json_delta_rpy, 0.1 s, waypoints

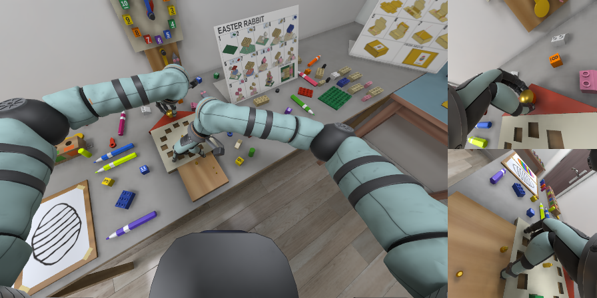R 431 119 786, 0 0 -100, -18 98 0, 61, tips 13 -11 103, 13 89 104, 5 37 62. L 621 211 801, 0 0 -100, -49 -87 0, 26, tips 13 -20 104, 20 -58 106, 5 -58 105. Base. Head 0 45. Camera 206 1 1237, 50 0 -87, 0 -100 0

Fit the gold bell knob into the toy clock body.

{"right": {"position": {"x": 0.0, "y": 0.0, "z": -12.0}, "thumb": {"thumb_x": 0.1, "thumb_y": 0.1, "thumb_z": 0.0}, "index": {"index_x": 0.0, "index_y": 0.0, "index_z": 0.2}, "middle": {"middle_x": 0.0, "middle_y": -0.7, "middle_z": 0.5}}, "left": {"position": {"x": -0.4, "y": 0.2, "z": 0.9}, "rotation": {"roll": 0.0, "pitch": -0.1, "yaw": -0.4}, "grip": 0.13, "thumb": {"thumb_x": 0.6, "thumb_y": -13.0, "thumb_z": -3.0}, "index": {"index_x": -1.1, "index_y": 7.4, "index_z": -2.3}, "middle": {"middle_x": 0.8, "middle_y": 5.9, "middle_z": -1.4}}, "head": {"pan": -0.1, "tilt": 0.0}}
